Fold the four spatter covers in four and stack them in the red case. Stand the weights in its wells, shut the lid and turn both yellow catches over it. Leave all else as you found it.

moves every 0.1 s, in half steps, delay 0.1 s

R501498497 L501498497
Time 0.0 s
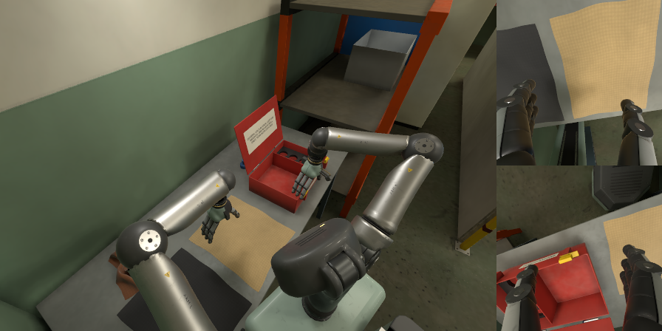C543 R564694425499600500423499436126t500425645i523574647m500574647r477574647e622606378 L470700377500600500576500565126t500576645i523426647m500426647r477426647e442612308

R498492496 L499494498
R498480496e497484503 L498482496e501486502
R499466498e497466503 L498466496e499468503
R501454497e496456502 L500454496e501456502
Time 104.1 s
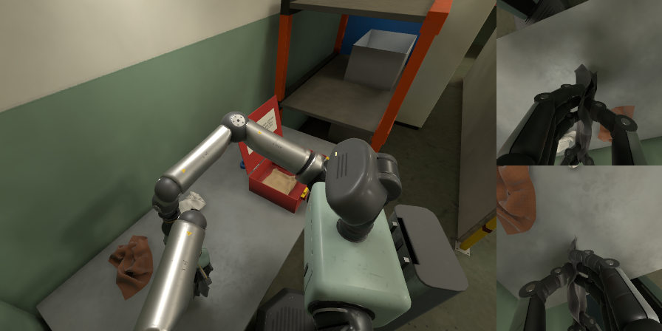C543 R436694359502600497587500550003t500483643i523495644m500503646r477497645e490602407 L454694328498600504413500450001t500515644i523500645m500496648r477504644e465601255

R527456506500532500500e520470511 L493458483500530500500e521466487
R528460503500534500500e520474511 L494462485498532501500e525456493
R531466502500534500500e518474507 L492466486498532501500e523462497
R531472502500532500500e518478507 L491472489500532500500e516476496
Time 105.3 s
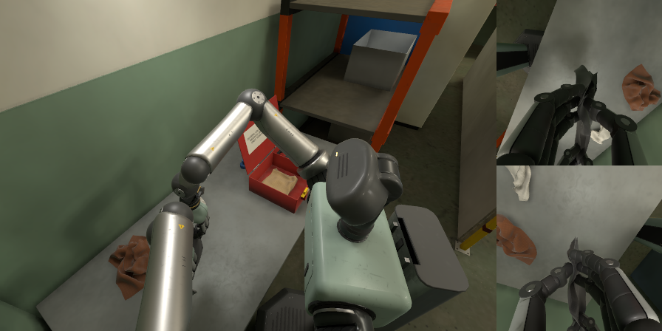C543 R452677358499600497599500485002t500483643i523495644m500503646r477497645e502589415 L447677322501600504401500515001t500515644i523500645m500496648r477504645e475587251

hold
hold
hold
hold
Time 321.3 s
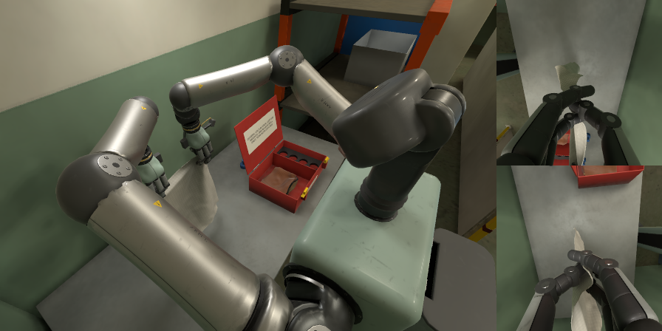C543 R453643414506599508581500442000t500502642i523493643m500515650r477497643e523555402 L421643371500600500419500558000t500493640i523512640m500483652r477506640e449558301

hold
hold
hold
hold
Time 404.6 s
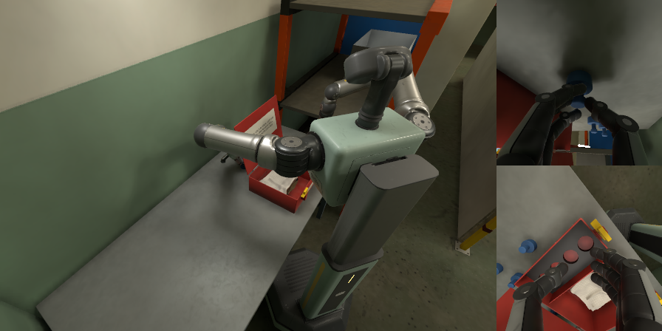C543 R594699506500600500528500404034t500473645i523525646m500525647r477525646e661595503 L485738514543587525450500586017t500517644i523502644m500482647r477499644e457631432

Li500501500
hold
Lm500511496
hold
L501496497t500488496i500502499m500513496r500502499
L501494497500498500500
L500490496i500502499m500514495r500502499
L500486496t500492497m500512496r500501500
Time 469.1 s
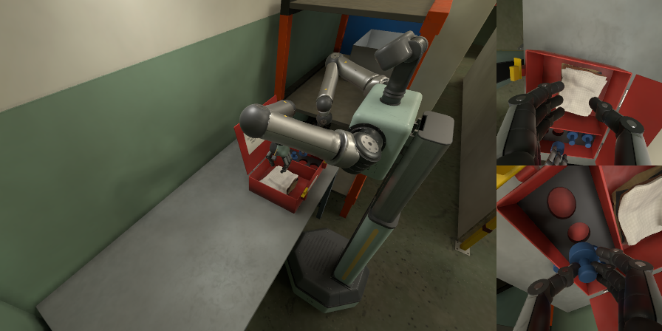C543 R580714514479596516414489451013t500494643i523534646m500524646r477534646e611611564 L532694456500600500410500544039t500524645i523469647m500467646r477470646e504592396

R512532482500512500500e461512475
R507528491e483522490
R505522496e492520497
R504512498
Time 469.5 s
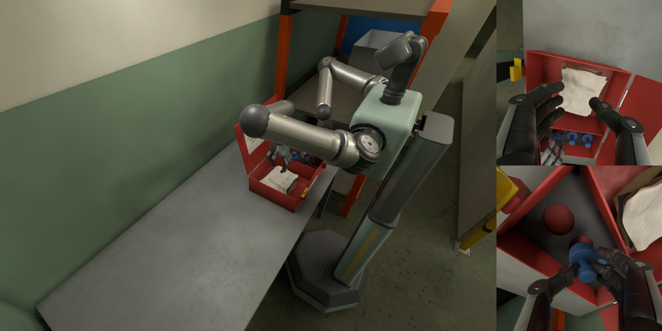C543 R582722510481596519409490459013t500494643i523534646m500524646r477534646e601614558 L532694456500600500410500544039t500524645i523469647m500467646r477470646e504592396

hold
hold
hold
hold
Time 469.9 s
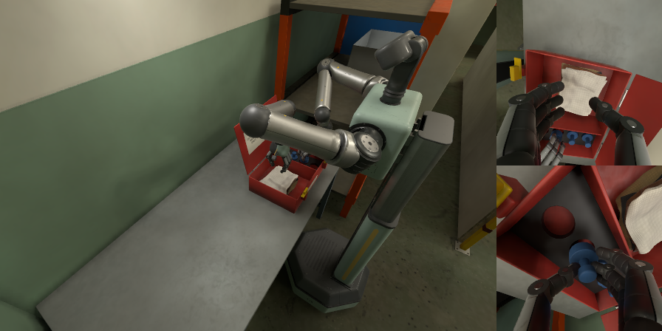C543 R582723510481596518409490459013t500494643i523534646m500524646r477534646e601615558 L532694456500600500410500544039t500524645i523469647m500467646r477470646e504592396

R502498499
R500500500
R499500498
R501498497501502502500
hold
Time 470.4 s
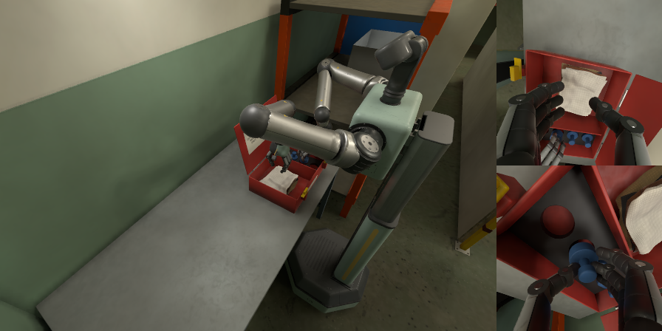C543 R582724510481596518409490459013t500494643i523534646m500524646r477534646e601616558 L532694457500600500410500544039t500524645i523469647m500467646r477470646e504592396

hold
hold
R502498499
R502500499
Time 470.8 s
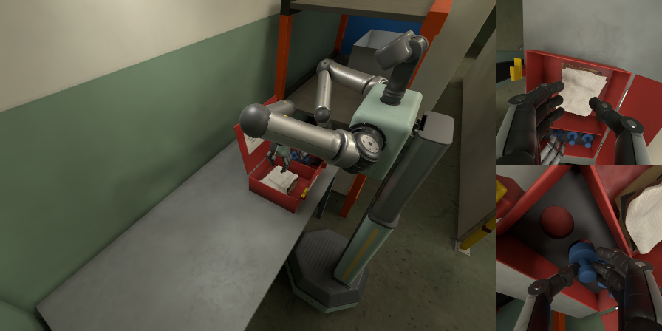C543 R582724510480596519409490460013t500494643i523534646m500524646r477534646e601616558 L532694456500600500410500544039t500524645i523469647m500467646r477470646e504592396

R502502499
R502504499
R501504497
R503502497
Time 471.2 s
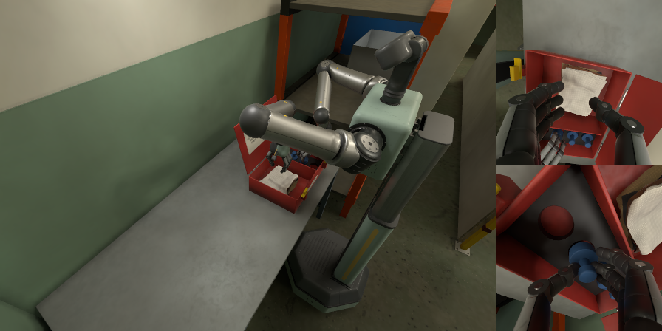C543 R582726511480596519409490460013t500494643i523534646m500524646r477534646e601617558 L532694457500600500410500544039t500524645i523469647m500467646r477470646e504592396

R504502498
R504502498
R502502499
R501502497
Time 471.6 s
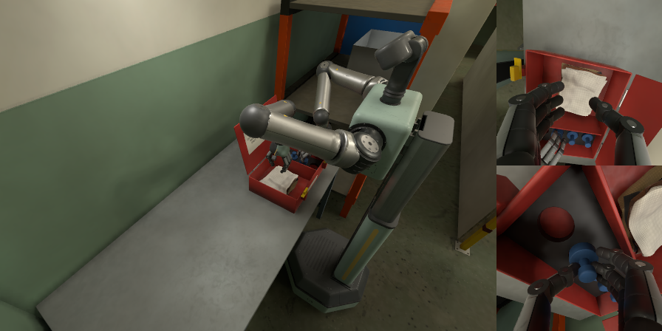C543 R582727511481596519409490460013t500494643i523534646m500524646r477534646e601618558 L532694457500600500410500544039t500524645i523469647m500467646r477470646e504592396

R501504497
R502504499
R502502499
R504502498
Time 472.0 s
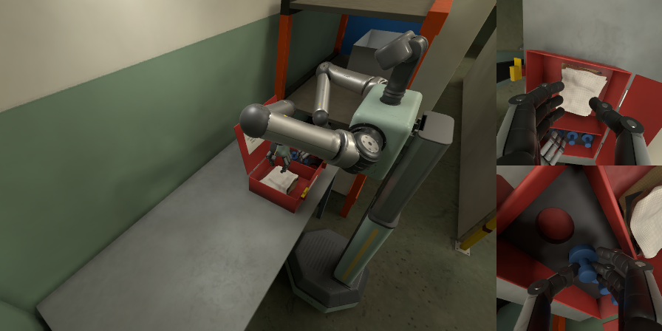C543 R582729511480596519409490460013t500494643i523534646m500524646r477534646e601620558 L532694457500600500410500544039t500524645i523469647m500467646r477470646e504592396

R504502498
R503502497
R501502497
hold
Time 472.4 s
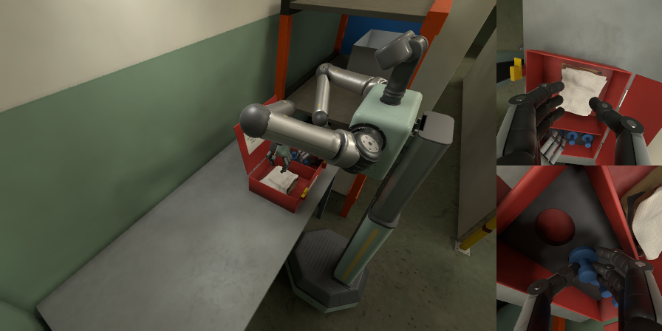C543 R582730510481596519409490460013t500494643i523534646m500525646r477534646e601621558 L532694457500600500410500544039t500524645i523469647m500467646r477470646e504592396

R502496499
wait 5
Rt500495500m500506500
Rt500494498
Rm500506500
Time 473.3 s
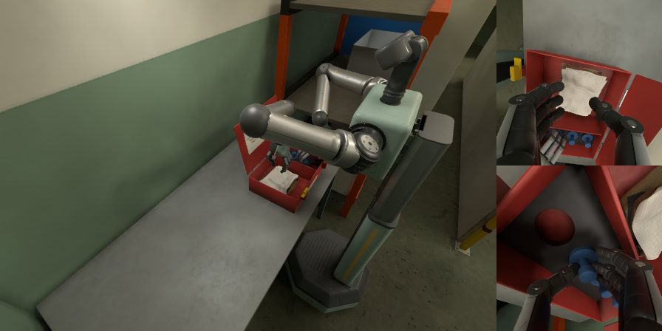C543 R582730510480596519409490460019t500491642i523534646m500528646r477534646e601621558 L532694457500600500410500544039t500524645i523469647m500467646r477470646e504592396

Rt500494498m500507500
R502500499t500491501m500505500
Rt500487503m500502500
Rt500489504
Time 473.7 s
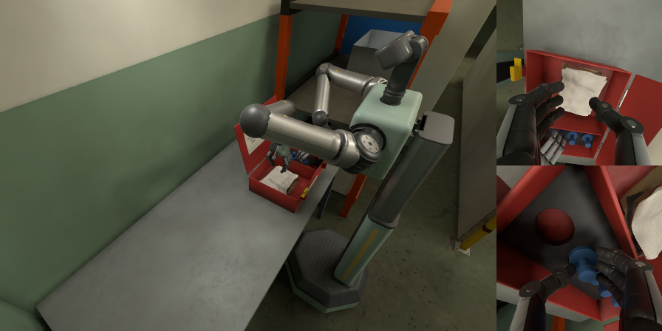C543 R582730510480596519409489460033t500483642i523534646m500534646r477534646e601621558 L532694456500600500410500544039t500524645i523469647m500467646r477470646e504592396

Rm500499501
hold
hold
R504488498
R504472498
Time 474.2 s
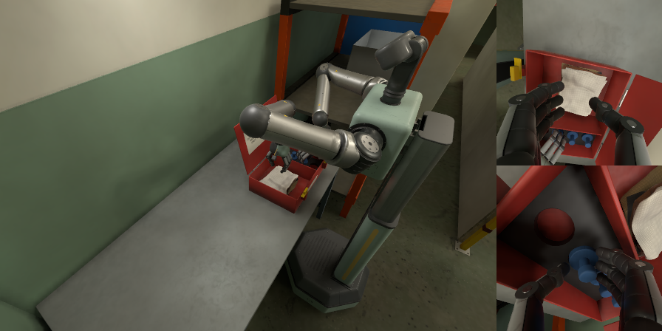C543 R582730511480596519409489460039t500476645i523534646m500533647r477534646e601621558 L532694456500600500410500544039t500524645i523469647m500467646r477470646e504592396

R503458501
R504450505
R502446514
R501448523500498500500
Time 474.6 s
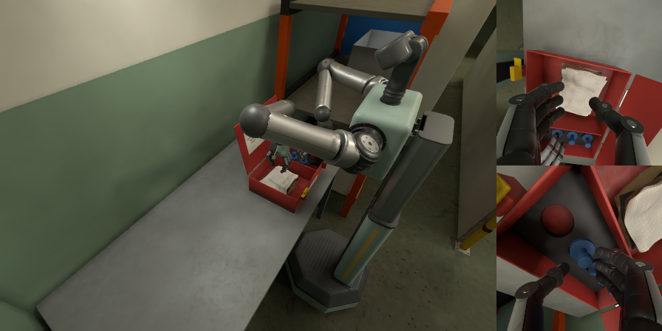C543 R582720511480596519409489460039t500476645i523534646m500533647r477534646e604612560 L532694456500600500410500544039t500524645i523469647m500467646r477470646e504592396

R501462528499490498500
R500478526499480494500
R499488522499472494500e552488526
R500494520499468494500e548492521
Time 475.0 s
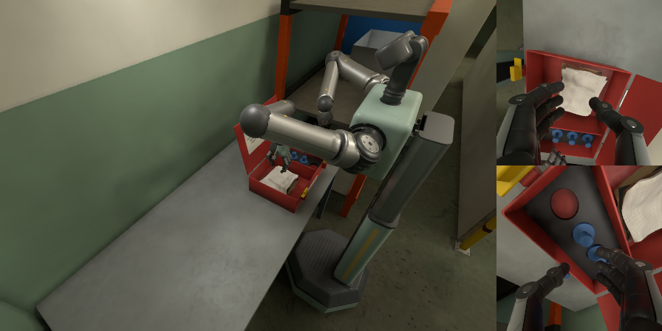C543 R582713516481597517412491453039t500476645i523534646m500533647r477534646e613607565 L532694456500600500410500544039t500524645i523469647m500467646r477470646e504592396

R502498519499468492500
R501498517499470492500
R501498517499468492500
R502498519499468494500
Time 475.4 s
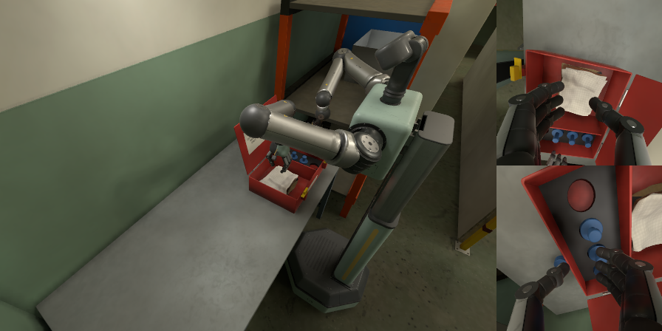C543 R582713521483598511428495431039t500476645i523534646m500533647r477534646e625606570 L532694457500600500410500544039t500524645i523469647m500467646r477470646e504592396

R500498520499468494500
R499498518499468492500
R499496518499468492500
R501496517499468494500
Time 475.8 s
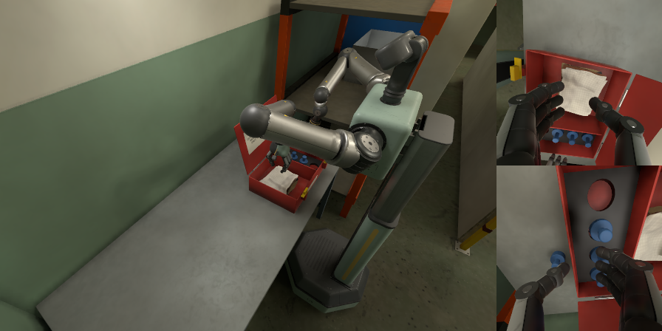C543 R582712526487599506447498415039t500476645i523534646m500533647r477534646e632606572 L532694457500600500410500544039t500524645i523469647m500467646r477470646e504592396

R501498517499470494500e514492503
R499498518501468491500
R500498520501468491500
R501498517499468492500
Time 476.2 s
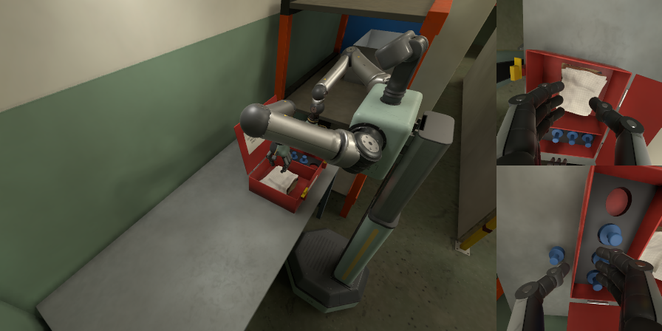C543 R581712530492600503469500405039t500476645i523534646m500533647r477534646e634605572 L532694457500600500410500544039t500524645i523469647m500467646r477470646e504592396

R501498517499468492500
R499496518499468494500
R499498518499468494500
R500500520499468492500
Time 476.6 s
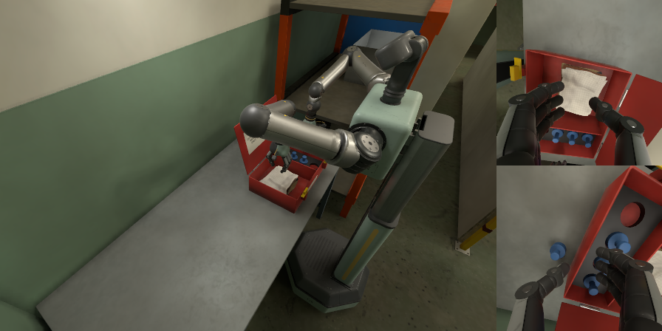C543 R581712534497600500493500400039t500476645i523534646m500533647r477534646e635604573 L532694457500600500410500544039t500524645i523469647m500467646r477470646e504592396

R499502518499468494500
R495506519502468495500
R494510522503468497500e492516501
R494512522501468497500
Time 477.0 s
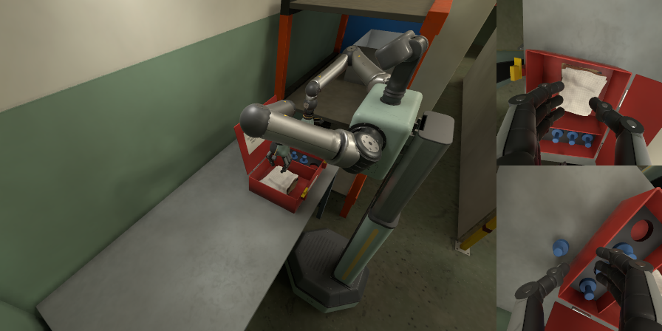C543 R580713539501600500518500402039t500476645i523534646m500533647r477534646e634605573 L532694457500600500410500544039t500524645i523469647m500467646r477470646e504591396

R495514524501468497500
R492514523501468497500
R492512521502468499500
R494512522504468498500
